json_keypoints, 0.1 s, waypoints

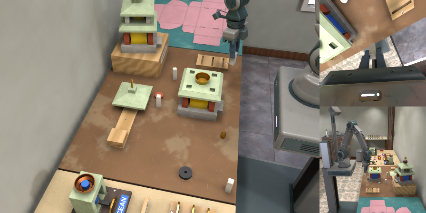R 348 -156 175, -14 6 -99, -39 -92 0, 17. Base. Camera 383 860 873, 18 -67 -72, -96 -26 0
{"arm": {"points": [364.4, -162.9, 293.2, 355.1, -139.3, 174.5, 340.8, -173.3, 174.6]}, "base": [0.0, 0.0, 0.000]}

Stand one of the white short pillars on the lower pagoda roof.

{"arm": {"points": [408.7, -84.1, 333.1, 391.4, -68.0, 214.5, 388.8, -97.3, 214.6]}, "base": [-0.1, 0.0, 0.000]}
